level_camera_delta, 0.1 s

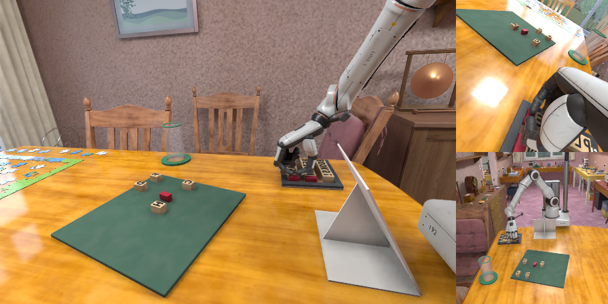R 211 349 681, -3 98 -17, -98 1 18, 1, tips 24 49 154, 26 80 156, 9 62 105, -14 57 93, -30 55 84. Base. Camera 376, -1 35 94, 100 4 0

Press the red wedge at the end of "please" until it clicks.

R500510500500500500499t501507498i501496498m500500498r500500498l500500498 B500500500
